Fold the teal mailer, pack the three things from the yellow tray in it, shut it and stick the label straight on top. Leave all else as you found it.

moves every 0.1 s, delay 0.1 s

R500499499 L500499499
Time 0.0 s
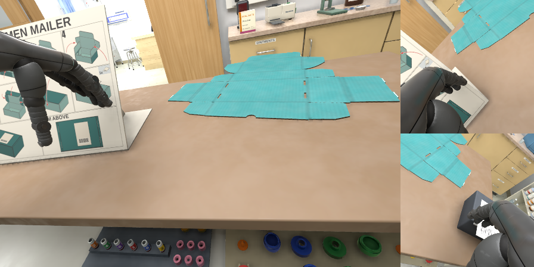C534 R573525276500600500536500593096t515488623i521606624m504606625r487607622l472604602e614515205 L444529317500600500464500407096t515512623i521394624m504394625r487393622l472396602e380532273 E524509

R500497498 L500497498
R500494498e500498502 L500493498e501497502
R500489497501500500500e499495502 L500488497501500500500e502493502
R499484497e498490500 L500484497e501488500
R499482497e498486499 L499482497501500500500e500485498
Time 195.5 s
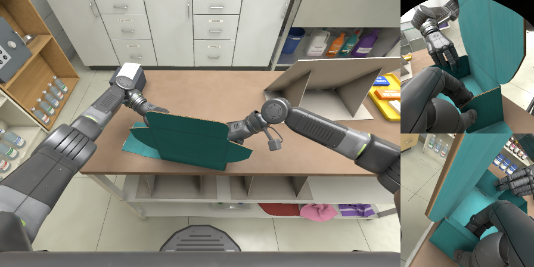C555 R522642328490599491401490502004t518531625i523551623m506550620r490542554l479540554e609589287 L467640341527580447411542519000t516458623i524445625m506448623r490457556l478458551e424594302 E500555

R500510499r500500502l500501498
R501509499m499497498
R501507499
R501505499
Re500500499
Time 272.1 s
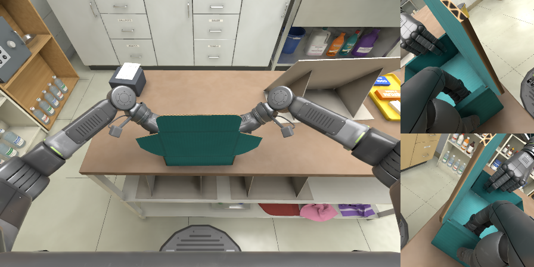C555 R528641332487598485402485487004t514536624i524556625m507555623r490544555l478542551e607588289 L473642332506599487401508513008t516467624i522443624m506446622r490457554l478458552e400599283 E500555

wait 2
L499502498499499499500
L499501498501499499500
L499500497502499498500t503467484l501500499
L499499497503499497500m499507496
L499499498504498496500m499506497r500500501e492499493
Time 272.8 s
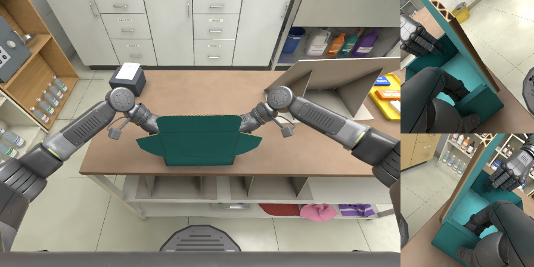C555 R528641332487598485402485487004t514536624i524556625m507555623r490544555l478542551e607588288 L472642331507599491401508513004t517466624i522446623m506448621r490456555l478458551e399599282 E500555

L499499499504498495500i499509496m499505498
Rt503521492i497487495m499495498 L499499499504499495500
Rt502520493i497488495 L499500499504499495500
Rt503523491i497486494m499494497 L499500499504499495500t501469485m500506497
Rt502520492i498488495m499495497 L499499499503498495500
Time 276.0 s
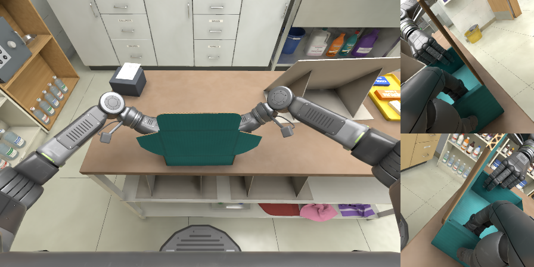C555 R528641333487598485402485487004t514536624i524556625m507555623r490544555l478542551e607588289 L472642331526596488405527513007t513466624i523443624m506445622r490456555l478458550e398601279 E500555

Ri496484493
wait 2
R500499500499499505500t501515495i499492497m499496498 L499513497494500499500t505477491i499507497m499505498l500500501
R501499500498498510500t500499500i501500500m500499500 L498510498493500496500t504479492
R502499500498498511500i501501500m500501500 L498507499493499495500t501493498i500502499m500501499l501500500
R502498501498499510500 L498505500494499496500t500501500i500499500m501499500l500500499
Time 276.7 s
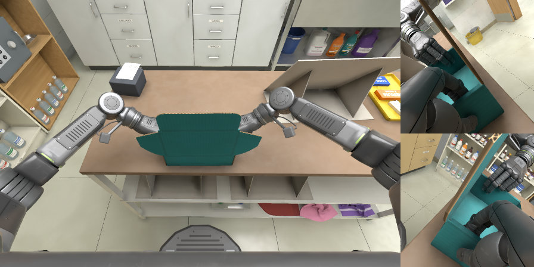C555 R528641332480597484403478486006t514535625i524557625m507555623r490544556l478542551e607589288 L472642331528595487406530514007t513466624i522444624m506446622r490456556l478458551e398602278 E500555

R503498501498499510500t500501500 L498501501495499497500t500501500i500498500m501498500
R502497501499499508500 L498498501496500497500t501499500i500499500m500499500
R501495500499499505500t500495499i499505499m500506500r500499501l500499501 L499494501t501499500m500499500r500500499
R501492499t501498499i499502499m500505500r500499502 L499489500t500502500i500498500m500497500
R500488499500500498500t501493499i499508499m500510501r500498505l501497503 L500485499499500502500t501507500i500491501m500490501r500502502l501502502
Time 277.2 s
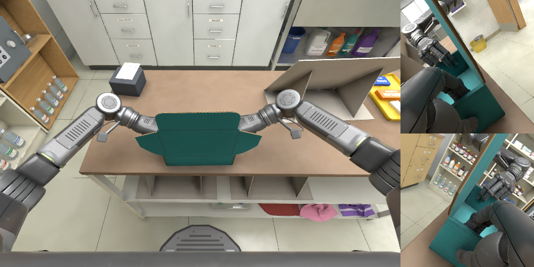C555 R528640332467592481408464485011t514532625i524560626m507558624r490543556l478541551e607592285 L471640331534592483407536512011t513468624i523441624m506443623r490456556l478458550e398602277 E500555

R499481499501500495500t501497500i500504500m500505501r500499504l501499505 L500481498500500505500t501503500i500495501m500495502r500502504l501502505
R499468499502500493500t500495500i500506500m499506501r500497504l501499503e508479508 L501469498500500508500t502505500i501494501m500493502r500503506l501501504
R502458499501502491500r500498504l500500502 L498458499501499508500t501502500r500501503l501500503
R513466498500509492500t500495501i500505501m500505501l500500502 L481461501501495506500t501501500r500500502l501500504
R525482496499516495500t500497500m500503500 L463473502500492502500r500500502e473480488
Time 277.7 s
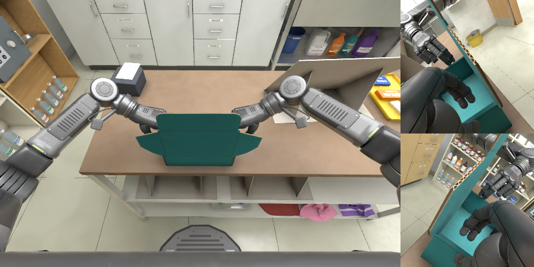C555 R529627332475595482405472485027t515526624i523568625m506568625r490540562l478539556e611584287 L471627331525595483404527511026t515474624i523433625m507434625r490459561l479460554e396597281 E500555

R532492496499520496500t501495500i500505500m500505500r500500502l501500502 L452479502500490500500l500500504
R533492497499521496500t501498500i500501500m500501500 L450480503500489500500t500499500i500501500r500501504
R532493497499520496500t500494500i500505500m500505500l501500502 L452481503500489500500r500500502
R533493497499521496500t500497500i500502500m500502500r500501501 L451481504500489500500r500500503
R533493497500521496500t500493500i500507500m500507500l500500501 L451481504500490500500t501495499i500503499m500502499r500500501
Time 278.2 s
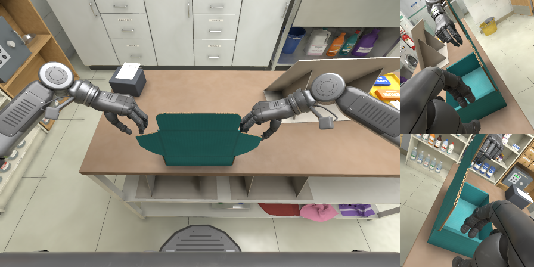C555 R544621331479597488404481518038t515520624i523573626m506573625r490540565l479539559e625576274 L448615333526596488403525494026t515474624i524433626m507433625r490460565l479461559e382587272 E500555

R534493497500521496500t500498500i500502500m500502500 L454481503500490500500t500499500i500501500m500501500
R533493497499520496500t500494500i500506500m500506500 L471488501t500496500i500502500m500502500
R532493497499520496500t500498500i500502500m500502500 L490495500500498500500t500501501i500499501m500500501
R533493498499520496500t500493500i500507500m500507500 Lt500501500i500499500
R531493499499519496500 Li500499500
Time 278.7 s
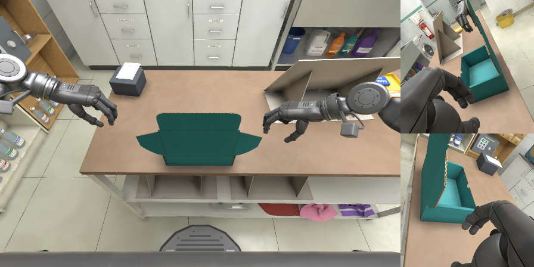C555 R561618331483598495416488553052t515513624i523580626m506581625r490540566l479539559e634566259 L431609335528596492405526482021t515470624i524435626m507434625r490460566l479460559e375580265 E500555

R519495499500512498500
R507498499500505499500
hold
hold
hold
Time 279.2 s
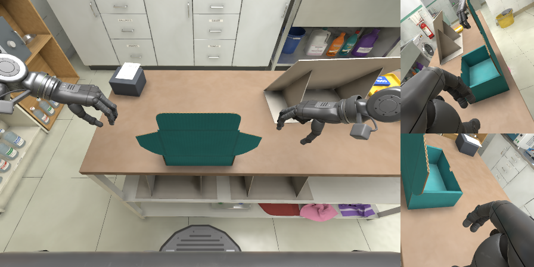C555 R570616330485599497427491568062t515508624i523585626m506585625r490540566l479539559e637560252 L431608335528596492405526482023t515472624i524434625m507434625r490460566l479460559e375580265 E500555

hold
hold
hold
Re499507499
Re499512497
Re499513496
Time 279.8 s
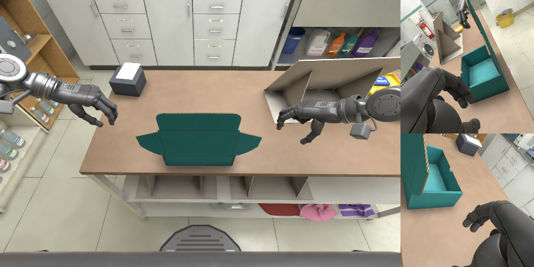C555 R570616330486599497427491567062t515508624i523585626m506585625r490540566l479539559e637561252 L431609335528596492405526482023t515472624i524434625m507434625r490460566l479460559e375581265 E500555

Re498513498
Re497516498
Re496519498
Re495522497
Re493526497
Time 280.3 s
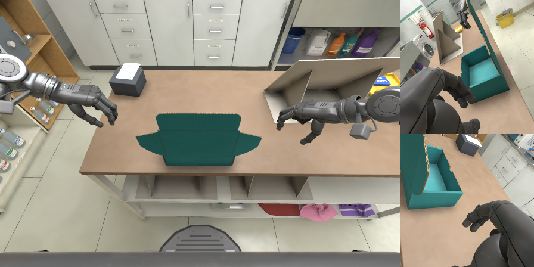C555 R570616330485599497427491567062t515508624i523585626m506585625r490540566l479539559e635569251 L431609335528596492405526482023t515472624i524434625m507434625r490460566l479460559e375581265 E500555

Re491528498
Re489531498
Re486534499
Re482537500
Re479538502
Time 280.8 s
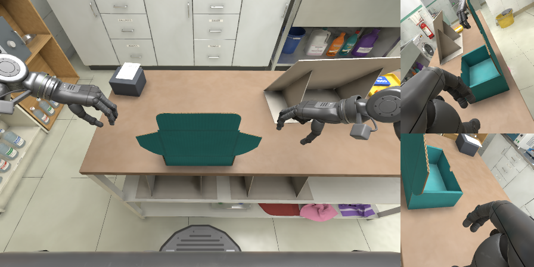C555 R570616330485599497427491567062t515508624i523585626m506586625r490540566l479539559e630584249 L431609335528596492405526482023t515472624i524434625m507434625r490460566l479460559e375581265 E500555

Re478535503
hold
hold
hold
hold
B499496507
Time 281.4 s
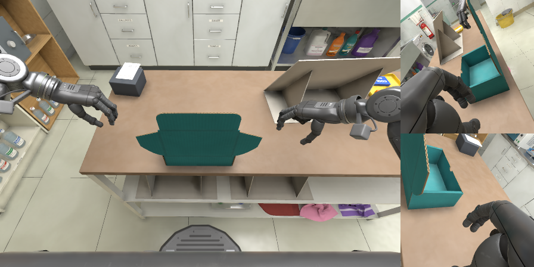C555 R570616330485599497427491567062t515508624i523585626m506586625r490540566l479539559e623597250 L431609335528596492405526482023t515472624i524434625m507434625r490460566l479460559e375580265 E500555

B498489522
B496480539
B495472554
B495467562
B495465566
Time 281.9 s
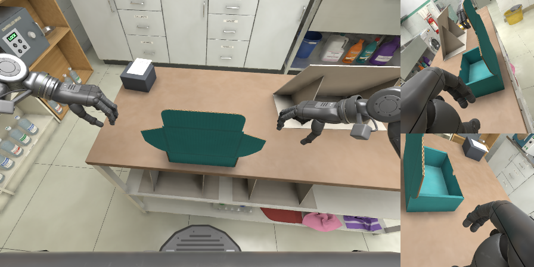C555 R570616330486599497427492567062t515508624i523585626m506586625r490540566l479539559e624597250 L432609335528596491405526482023t515472624i524434625m507434625r490460566l479460559e377581265 E500555

B495465566
B495469560
B496476548
B497485531
B499493515
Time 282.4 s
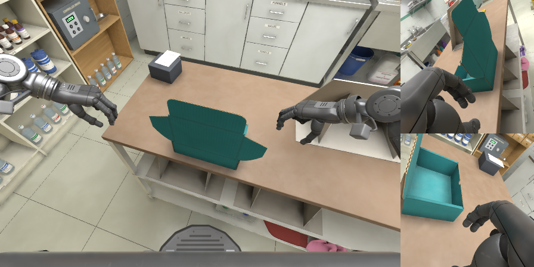C555 R569616330485599497427491567062t515508624i523585626m506586625r490540566l479539559e622597251 L430608335527596492405525482023t515472624i524434625m507434625r490460566l479460559e374580265 E500555

L496501501 B498495511
B494491521
B489483539
B486476553
B483471563
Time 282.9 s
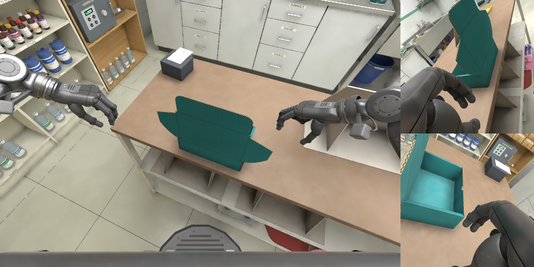C556 R570616330486599497427492567062t515508624i523585626m506586625r490540566l479539559e625597249 L432609334528596491405526482023t515472624i524434625m507434625r490460566l479460559e377580263 E500555

B482469567
B483470565
B485473559
B488479548
B492487531
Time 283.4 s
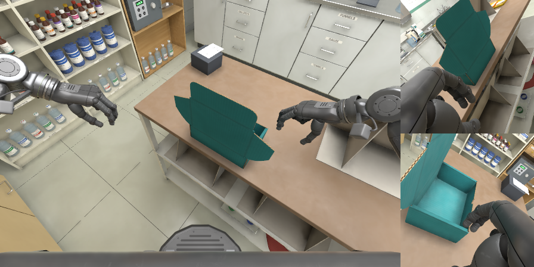C555 R569616331485599497427491567062t515508624i523585626m506586625r490540566l479539559e622597251 L431608335527596492405526482023t515472624i524434625m507434625r490460566l479460559e375581265 E500555

B496494515
B497496510
B492493521
B484487540
B478482554
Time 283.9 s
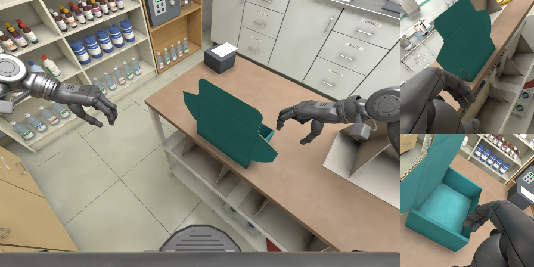C556 R570616330486599497427492567062t515508624i523585626m506586625r490540566l479539559e624597249 L431609334528596491405526481023t515472624i524434625m507434625r490460566l479460559e376580263 E500555

B474478562
B473476566
B474477566
B477480559
B482484546
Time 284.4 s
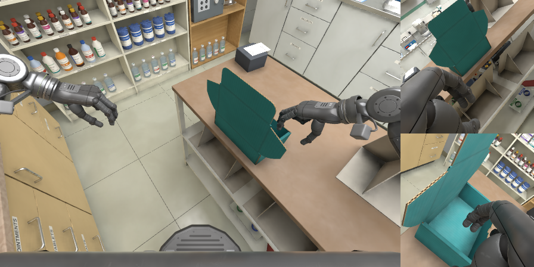C555 R570616331485599497427491567062t515508624i523585626m506586625r490540566l479539559e623597251 L431608335527596492405526482023t515472624i524434625m507434625r490460566l479460559e375581266 E500555

B488489532
B495495515
B496498503
L498501502499500500500 B490495498
B481489498
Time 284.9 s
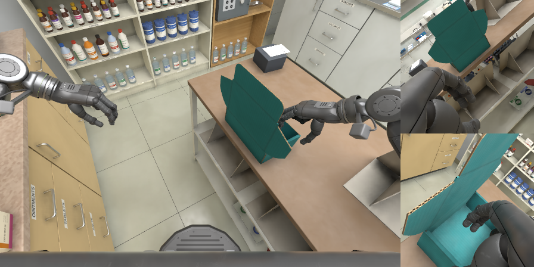C555 R569616331485599497427491567062t515508624i523585626m506586625r490540566l479539559e622597251 L431609335528596492405526482023t515472624i524434625m507434625r490460566l479460559e375581265 E500555

B472484498
B464480498
B457476498
B451472498
B447470498
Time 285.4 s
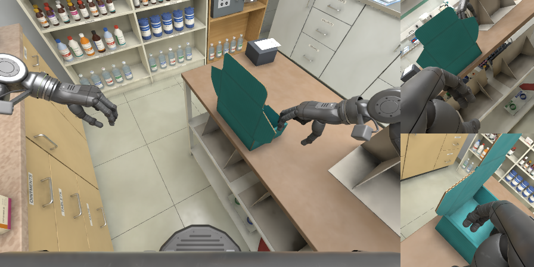C555 R570616330486599497427491567062t515508624i523585626m506586625r490540566l479539559e623597249 L431609334527596491405525481023t515472624i524434625m507434625r490460566l479460559e375580264 E500555

B444469497
B442467497
B440466497
B439465497
B440466497
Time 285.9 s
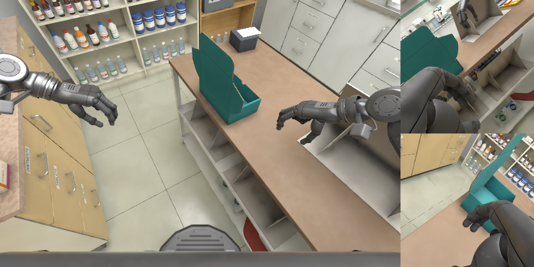C555 R570616330486599497427491567062t515508624i523585626m506586625r490540566l479539559e623597250 L431609334528596491405526481023t515472624i524434625m507434625r490460566l479460559e375581264 E500555

B442467497
B446470498
B449472498
B455475498
B462478498
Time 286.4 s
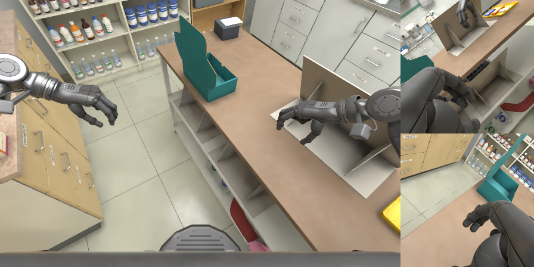C555 R569616330485599497427491567062t515508624i523585626m506586625r490540566l479539559e622597251 L431608335527596491405525481023t515472624i524434625m507434625r490460566l479460559e375581265 E500555

B470482498
B478487499
B486492499
B493497500
hold
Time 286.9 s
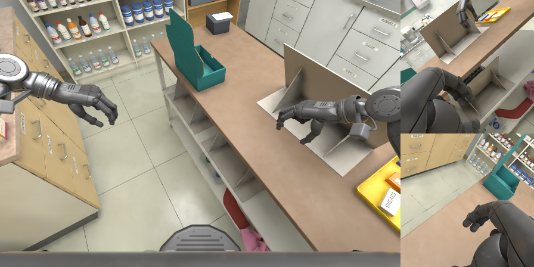C555 R569616331485599497427491567062t515508624i523585626m506586625r490540566l479539559e622597252 L431608335527596491405525481023t515472624i524434625m507434625r490460566l479460559e374581266 E500555

hold
hold
hold
hold
hold
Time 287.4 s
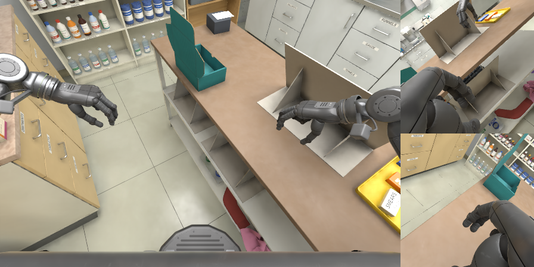C555 R570616330486599497427491567062t515508624i523585626m506586625r490540566l479539559e623597250 L431609335527596491405525481023t515472624i524434625m507434625r490460566l479460559e375580264 E500555

L500499500
hold
hold
hold
R518502481t500501500i500499500m500499500
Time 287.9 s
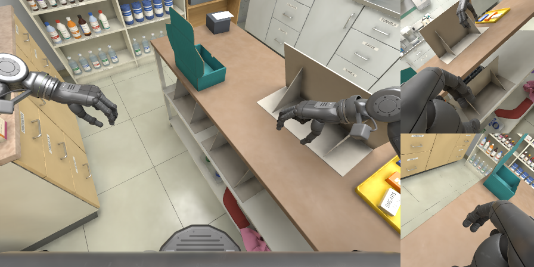C555 R570616330485599497427491567062t515508624i523585626m506586625r490540566l479539559e623597250 L431609335527596491405525481023t515472624i524434625m507434625r490460566l479460559e375581265 E500555

R535504463499501500500t500502500i500498500m500498500e513488452
R544505452498501500500t500505500e509491442
R543505453498501500500t500502500m500498500e499499446
R543506454t500504500i500498500m500498500e491505450
R543505455498501499500t501509499i500495499m500495499r500500497l500500498e486506454
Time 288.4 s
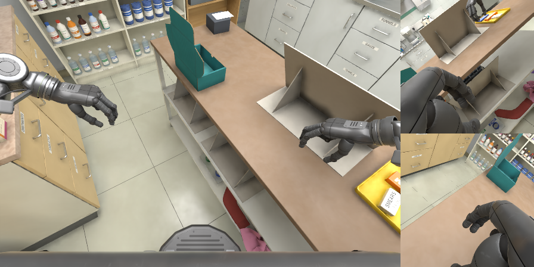C555 R585618314485599496428492569057t515512624i523584626m506584625r490540566l479539559e626594229 L431609335527596491405526481023t515472624i524434625m507434625r490460566l479460559e375581265 E500555

R543506455497501499500t500501500i500499500m500499500r500499500l501500500
R543506457i500499500m500499500r500500501l500500501
R544506462497500500500
R545505469497501500500
R549505477497501499500
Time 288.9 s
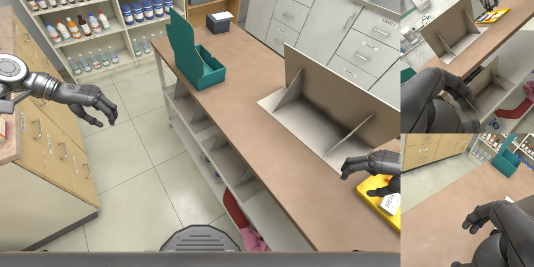C555 R608621292486599494429494570052t515514624i523581625m506581625r490540566l478539560e619597209 L431609335528596491405526481023t515472624i524434625m507434625r490460566l479460559e375581265 E500555

R553505486497501499500
R556504498497501500500
R559503508497501500500
R560504514497501499500
R557503516497502499500
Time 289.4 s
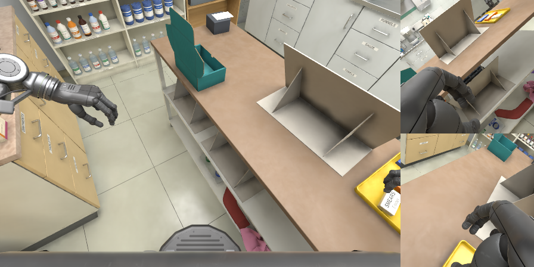C555 R635624286485598490430497572052t515513624i523581625m506581625r490540566l478539560e624591213 L431609335527596491405525481023t515472624i524434625m507434625r490460566l479460559e375581265 E500555

R536501511
hold
hold
hold
R499499500500500499500
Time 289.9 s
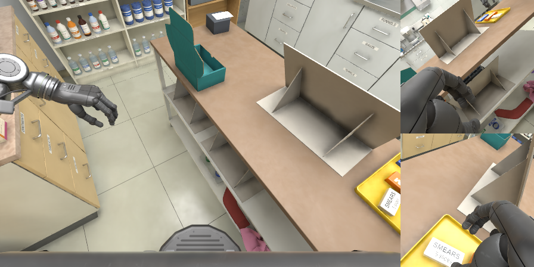C555 R651625290485598487431499573052t515513624i523581625m506581625r490540566l478539560e630585222 L431609335527596491405525481023t515472624i524434625m507434625r490460566l479460559e375581265 E500555

R500503501t500501500
R499520502i500499500m500499500e499503500
R497538503500501500500e497508502
R497543503
R498539502500501500500
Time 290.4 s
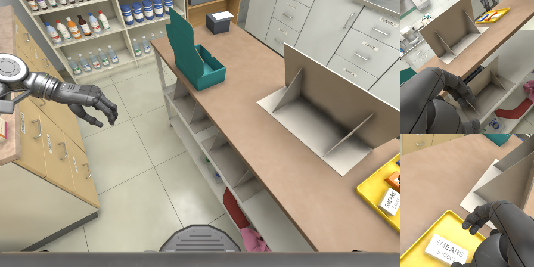C555 R651633291486598487432500573051t515514624i523580625m506580625r490540566l478539560e629586222 L431609335527596491405525481023t515472624i524434625m507434625r490460566l479460559e375581265 E500555

R499532501
R499526501
R499514501
R499504500
hold
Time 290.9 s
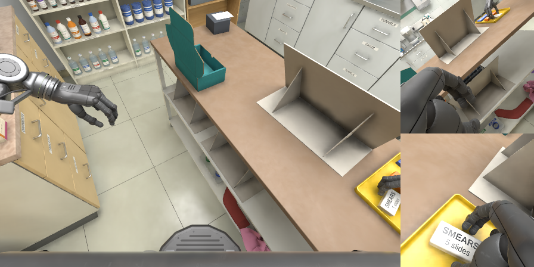C555 R650649291486598487432500574051t515514624i523580625m506580625r490540566l478539560e627591225 L431609335527596491405525481023t515472624i524434625m507434625r490460566l479460559e375581265 E500555

Rt500503500i500497500m500498500
Rt500508500i500492500m500492500
Rt500501500i500499500m500498500
Rt500505500i500498500m500498500r500500499l501500499
Rt500501500i500498500m500498500r500500499l501500500
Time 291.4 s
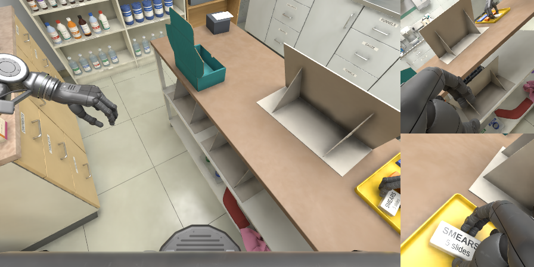C555 R650649291486598487432500574042t515518624i523576625m506575625r490540566l478539560e627591225 L431609335527596491405525481023t515472624i524434625m507434625r490460566l479460559e375581265 E500555

Rt500504500i500495500m500496500r500499500
Rt500505500i500495500m500496500r500500501
Rt500501500i500498500m500495500
Rt500504500m500499500
Rt501508498i500497499m500498499r500500498l500500498
Rt501513497i500495499m500496498r500500497
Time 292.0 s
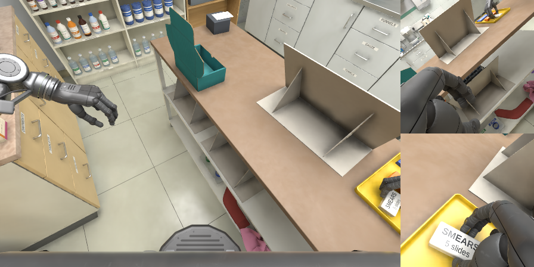C555 R650648291486598487432500574037t515520625i524572626m506572625r490540566l479539560e627591225 L431609335527596491405525481023t515472624i524434625m507434625r490460566l479460559e375581265 E500555

Rr500500497l501500497
Ri499493499m500494499r500500497
Rr500500497l501500497
Rr500500497
hold
Rt501512498r500500497l500500498
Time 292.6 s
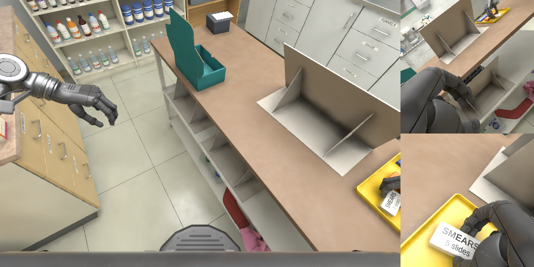C555 R650648291486598487432500574036t515521624i524572625m507572625r490540561l479539555e627591225 L431609335527596491405525481023t515472624i524434625m507434625r490460566l479460559e375581265 E500555

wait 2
Rr500501498l500501498
R499499501
R499499502
Rr499501499l500501499
hold
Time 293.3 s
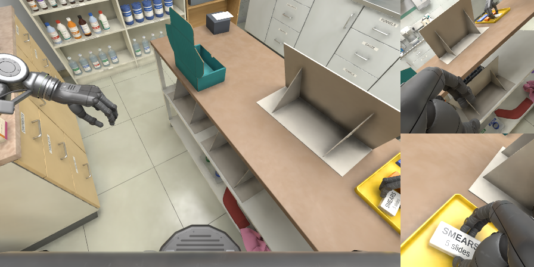C555 R650649292486598487432500574036t515521624i524572625m507572625r491540557l479540552e627591225 L431609335527596491405525481023t515472624i524434625m507434625r490460566l479460559e375581265 E500555

R500499500
Rr500502499l500501500
R500491500
R499477500
R496463499
R490454497500501500500
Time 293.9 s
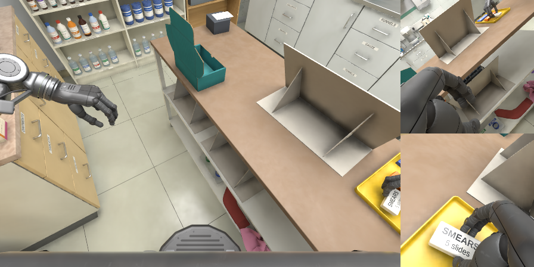C555 R650645291486598487432500574036t515521624i523572625m507572625r490543556l478542551e627590224 L431609335527596491405525481023t515472624i524434625m507434625r490460566l479460559e375581265 E500555

R476457493501502500500
R458472487501503500500
R444484484501504501500t500511498i500498500m499490497e476518461
R437490487502505501500e473519463
R439492497502505501500e477516474
